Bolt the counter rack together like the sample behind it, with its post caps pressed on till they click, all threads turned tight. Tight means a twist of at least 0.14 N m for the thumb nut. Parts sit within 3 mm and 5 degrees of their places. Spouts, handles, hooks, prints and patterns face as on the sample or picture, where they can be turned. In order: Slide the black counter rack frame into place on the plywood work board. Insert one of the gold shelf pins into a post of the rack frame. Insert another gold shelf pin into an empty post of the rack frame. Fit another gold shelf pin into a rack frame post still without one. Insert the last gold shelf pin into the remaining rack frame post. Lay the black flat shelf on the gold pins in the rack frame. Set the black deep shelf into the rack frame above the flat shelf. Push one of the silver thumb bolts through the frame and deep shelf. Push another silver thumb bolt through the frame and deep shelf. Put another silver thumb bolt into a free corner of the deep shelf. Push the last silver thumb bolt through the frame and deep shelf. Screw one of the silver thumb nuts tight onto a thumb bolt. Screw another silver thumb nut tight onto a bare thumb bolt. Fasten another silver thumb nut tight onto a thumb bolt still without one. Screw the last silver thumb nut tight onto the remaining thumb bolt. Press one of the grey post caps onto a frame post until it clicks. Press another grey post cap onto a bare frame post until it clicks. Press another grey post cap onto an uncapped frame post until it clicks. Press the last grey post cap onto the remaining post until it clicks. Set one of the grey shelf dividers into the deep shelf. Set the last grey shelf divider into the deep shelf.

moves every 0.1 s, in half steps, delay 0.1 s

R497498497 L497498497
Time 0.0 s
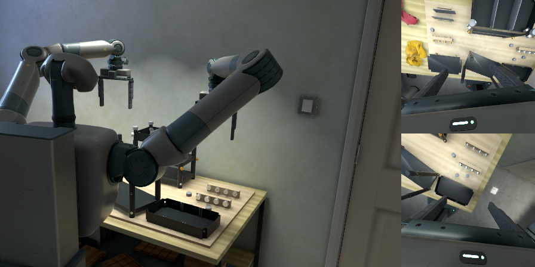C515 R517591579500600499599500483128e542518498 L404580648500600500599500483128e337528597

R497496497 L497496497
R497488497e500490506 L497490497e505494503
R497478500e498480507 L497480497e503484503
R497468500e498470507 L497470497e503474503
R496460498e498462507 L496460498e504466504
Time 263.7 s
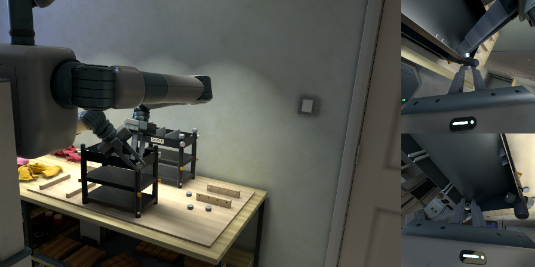C515 R440624581499583445588526539019e498542561 L447623570559576525570435530023e351594611

hold
hold
L495498497
L490498495501498501500e492510491
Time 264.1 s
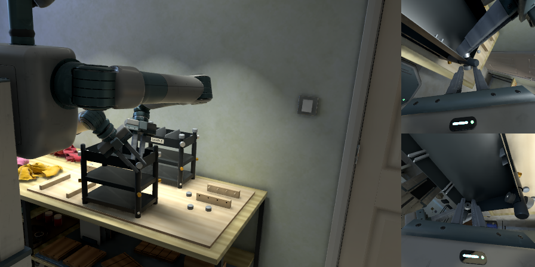C515 R440624581500583445588526539019e498542561 L447623570559576525570435530029e351594611

L489498494e489516488
L492498494e492512491
hold
hold
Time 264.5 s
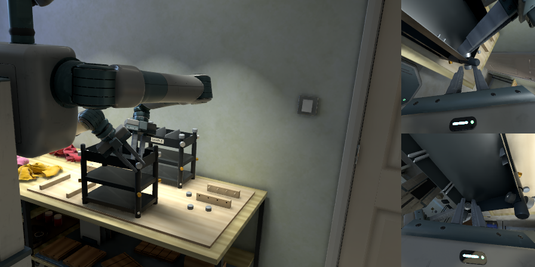C515 R440624581499583445589526538019e498542561 L446623570559576526570435531029e350596610

hold
L515524505501500499500e485532481
L536548513502500496500e478546469
L553568520503500495500e479546468
L555566523503500492500e488528478
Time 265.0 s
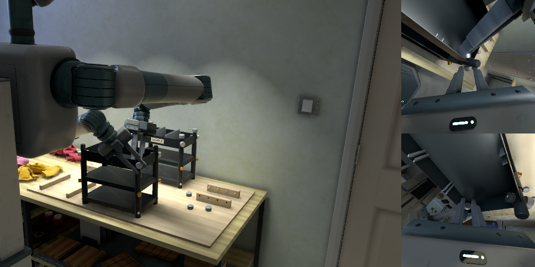C515 R440624581499583445588526539019e498542561 L449626571560576527569434530029e349600607

L546540518503500492500
L528506510503500492500
L497470497502500493500
L467444484503500492500e478520487
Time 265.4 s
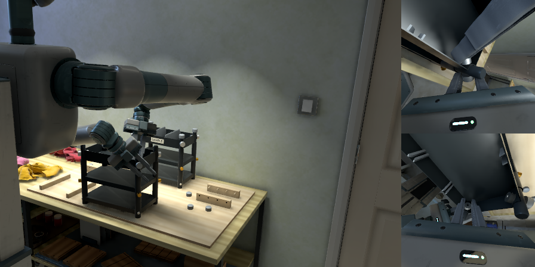C515 R440624581499583445588526539019e498542561 L457634574563572528566431529029e348603604

L447432477503500492500e472522487
L440432476503500492500
L452458479505500493500
L472490487505500493500
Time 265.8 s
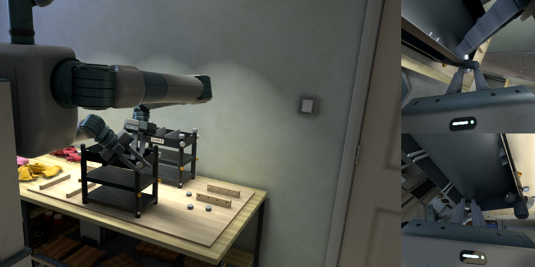C515 R440623581500583445588526539019e498542561 L450624571566569529563428528029e344606602

L506524500503500495500
L537544515502500493500e486510494
L558556523502500493500e496508493
L562556525502500493500e503506492
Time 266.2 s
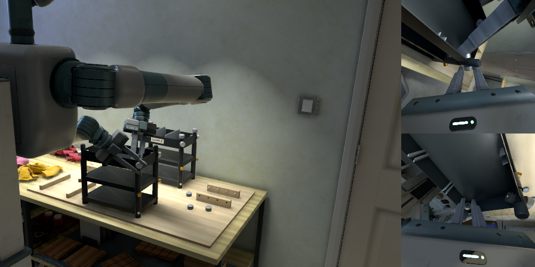C515 R440624581500584445588526539019e498542561 L450626571569565531560424526029e341609600

L550532517503500495500e507504493
L529502509503500492500e507498499
L493470495503500492500
L460450482503500492500
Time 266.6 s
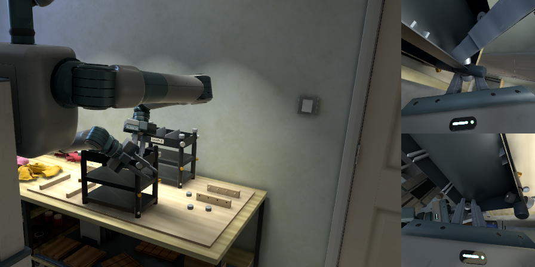C515 R440624581500583445588526539019e498542561 L459632575572562532557422525029e342610599

L436440474503500492500
L434442471503500492500e470500505
L449466479503500495500e470502503
L472494487503500495500e472506498
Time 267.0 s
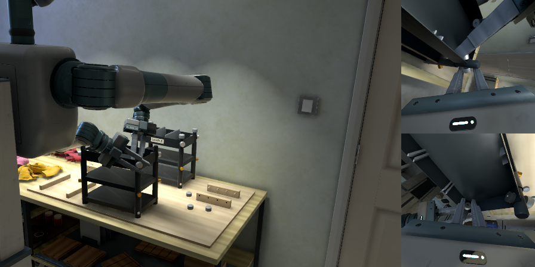C515 R440623581500583444588526539019e498542561 L450624571575558533553418523029e337611599

L510522502503500495500e477516486
L542540516503500492500e485528471
L565546528503500492500e499528469
L568544528503500492500e511518479
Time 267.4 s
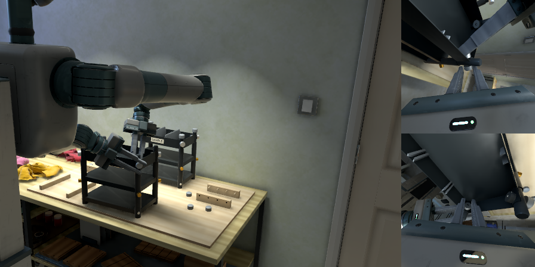C515 R440624581500583445588526539019e498542561 L450625571577554534549416521029e334613597

L554524521503500495500e516504491
L529498511503500495500e510498499
L490470495502500493500e490500501
L453456480503500492500e469504501
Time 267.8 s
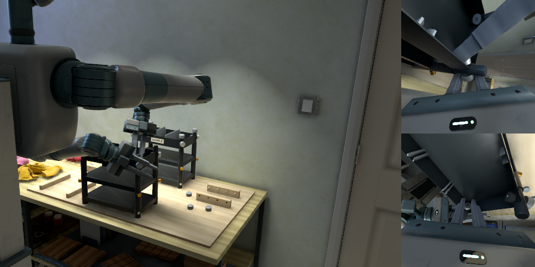C515 R440624581500583445588526539019e498542561 L460630576579550535546413520029e336615594

R496498498 L431448471503500492500e456506499
L427452469503500492500e455506498
L443472476503500492500
L471496486
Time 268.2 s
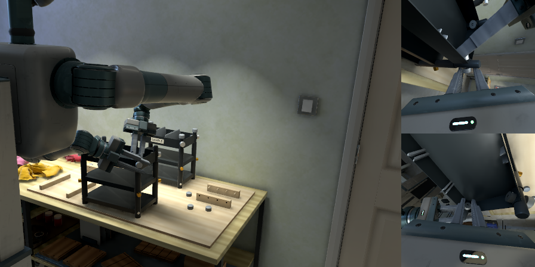C515 R440623581500583444589526538019e498542561 L449622571582545536541411518029e327617592

L511518503503500495500
L549534518503500495500
L571536528505500493500e519514480
L576534531505500493500e525516474
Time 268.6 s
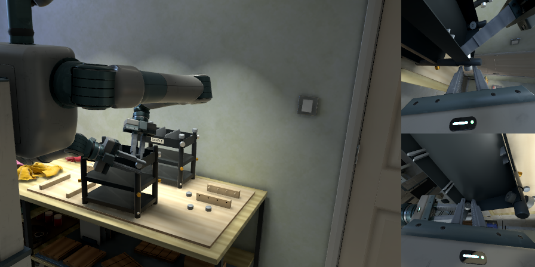C515 R440623581500583445588526539019e498542561 L451624571583541537538409516029e326618591

L557514524502500493500e521512481
L529492511502500493500e510504493
L483472493502500493500e485502498
L447464477503500492500e459504496
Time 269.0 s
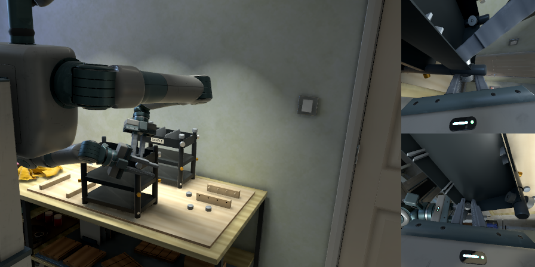C515 R440624581499583444589526538019e498542561 L461627576585537538534407515029e330621587

L424458469503500492500
L421462466505500493500
L440480476503500495500
L470500487505500493500
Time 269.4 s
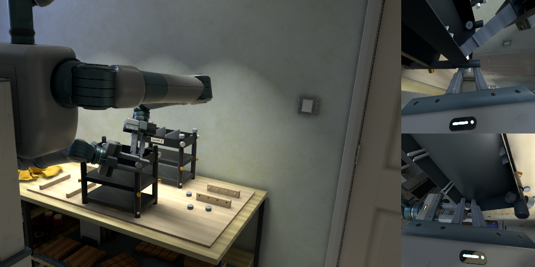C515 R440623581499583444589526538019e498542561 L451622572587532538530405513030e321622585

L515516505503500492500e495502497
L551526518503500495500e523502498
L576526531503500495500e540512485
L579522531503500495500e542516475
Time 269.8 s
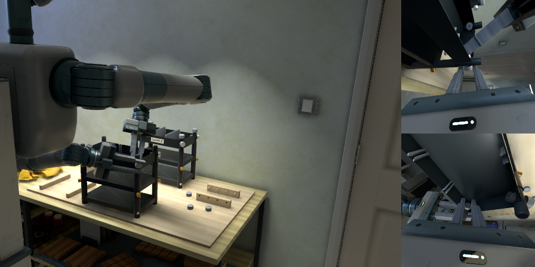C515 R440623581499583445589526538019e498542561 L451623572588527539525404511029e318623583

L558506523502500493500
L528488510502500493500
L483474493502500493500
L443472476503500492500e451504490
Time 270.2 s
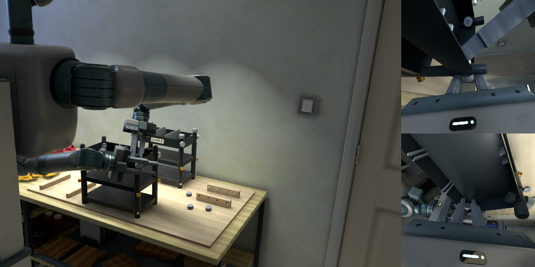C515 R440623581499583444589526538019e498542561 L462625576589523539521403509029e324626580

L420470465503500492500
L416472463505500493500
L442484474
L472496487
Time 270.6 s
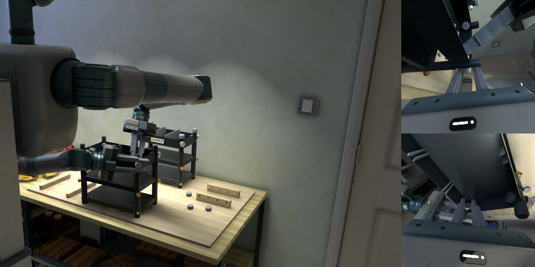C515 R440623581499583444589527538019e498542561 L451622572590518540517402507030e314627576

hold
L500502500
hold
hold
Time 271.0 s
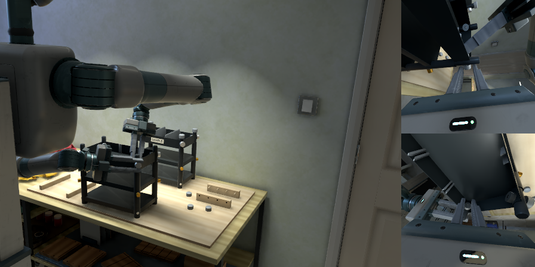C515 R440623581499583445588526538019e498542561 L448621570590517540516402507029e311627575

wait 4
L501500499
hold
hold
hold
L496500498492502518471e525486534
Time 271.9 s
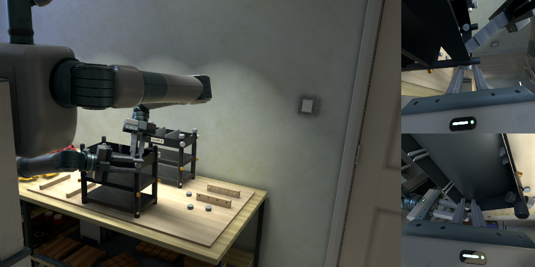C515 R440623581499583444589526538019e498542561 L448621570590518540516402507029e311627575

L493502498482502537500
L495504497474502558500e601460576
L493506495472502571500
L492506494467502580500e662454551
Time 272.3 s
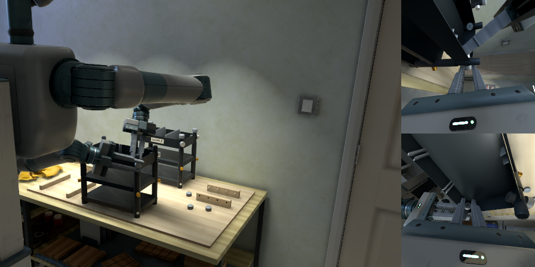C515 R440623581499583444588527539019e497542561 L448622571585537537534407515023e319624582

L489506494466502587500e677448535
L488504492467502586500e672442521
L488502492469502579500e650430524
L489500491473504572500e625408546
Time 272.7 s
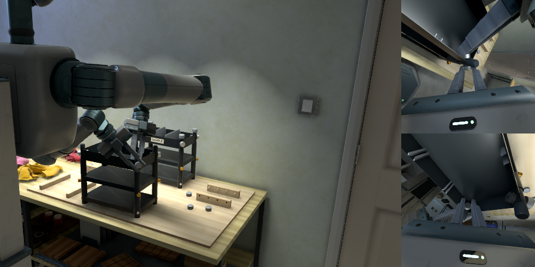C515 R440623581499583444588527539019e497542561 L447624570550584521577445534023e355613591

L489498491475504565500e603386566
L490496492477502561500e584380567
L492494494485502543500e557410546
L493494495492500524500e530450524
